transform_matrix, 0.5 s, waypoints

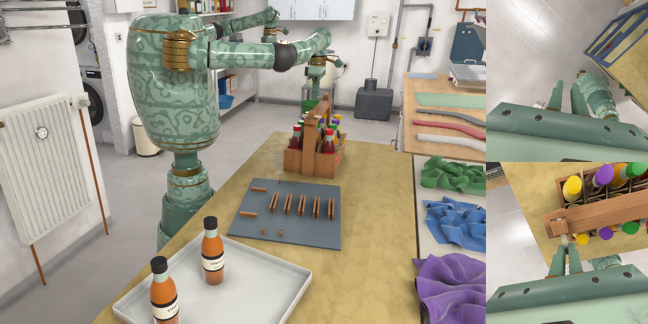R 533 11 1091, -1 0 -100, -45 -89 0, 8. L 414 494 1160, 0 0 -100, 3 -100 0, 16. Base. Camera 166 -1339 1440, 5 91 -42, 100 -6 -2
right matrix: 0.891 -0.454 -0.005 0.533 -0.454 -0.891 0.002 0.011 -0.005 0.001 -1.000 1.091; gripper: 0.008
left matrix: 1.000 0.027 0.001 0.414 0.027 -1.000 -0.001 0.494 0.001 0.001 -1.000 1.160; gripper: 0.016
base: 0.000 0.000 0.000

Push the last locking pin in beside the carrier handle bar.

right matrix: 0.891 -0.454 -0.004 0.544 -0.454 -0.891 0.001 0.005 -0.004 0.001 -1.000 1.091; gripper: 0.000
left matrix: 1.000 0.027 0.002 0.414 0.027 -1.000 -0.002 0.494 0.002 0.002 -1.000 1.160
